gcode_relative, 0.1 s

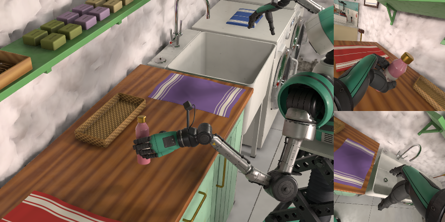R 462 -218 305, 1 0 -100, 100 0 1, 96, tips 15 -12 123, 21 106 124, 4 106 125, -13 107 122, -28 104 102. L 432 612 164, 86 -3 -51, -14 -98 -17, 40, tips 15 -20 124, 20 -74 125, 4 -76 125, -12 -74 122, -27 -72 109. Base. Camera -406 1486 1070, 54 -64 -54, -77 -64 0

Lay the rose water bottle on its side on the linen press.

T2 G91 G1 X15.3 Y-21.0 Z5.0 A1.5 B2.1 C-1.8 S25.4
